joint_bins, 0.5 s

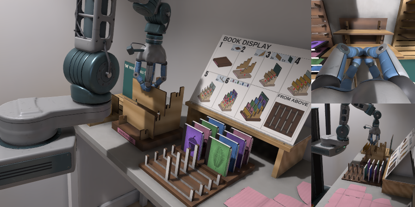R joints 2 -26 -2 122 -2 63 -28, 477 111 193, -6 -1 -100, 60 80 -4, 6, tips 0 -12 155, 12 0 156, 0 13 156, -13 0 156. Torso joints 592. Base. Camera 2 -690 492, 50 79 -36, 86 -51 8

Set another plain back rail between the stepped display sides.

127 128 132 130 128 122 128 0 128 128 128 128 129 128 127 128 127 128 129 128 128 128 128 128
